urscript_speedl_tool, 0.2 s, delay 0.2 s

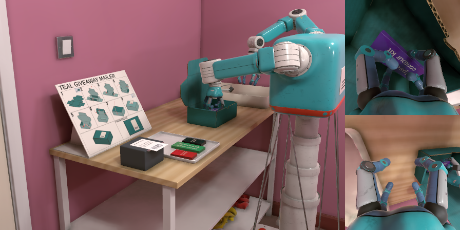R 400 372 1977, -19 96 -20, -96 -23 -18, 70, tips 0 -41 123, 41 0 123, 0 42 123, -41 0 123. L 207 488 1816, 0 100 -1, 84 0 -54, 52, tips 0 23 121, 19 0 91, 0 -43 128, -20 0 91. Base. Camera 535, 0 27 96, 100 0 0

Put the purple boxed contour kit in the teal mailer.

speedl(in_tool([0.000, 0.000, 0.000, 0.00, 0.00, 0.00]), a=5) # right
rq_move(113) # right
set_thumb([0.000, 0.000, 0.000]) # right
set_index([0.000, 0.000, 0.000]) # right
set_middle([0.000, 0.000, 0.000]) # right
set_ring([0.000, 0.000, 0.000]) # right
speedl(in_tool([-0.003, -0.002, 0.049, 0.00, 0.00, 0.00]), a=5) # left
rq_move(179) # left
set_thumb([0.000, 0.000, 0.000]) # left
set_index([0.000, 0.000, 0.000]) # left
set_middle([0.000, 0.000, 0.000]) # left
set_ring([0.000, 0.000, 0.000]) # left
set_base([0.000, 0.000, 0.00])
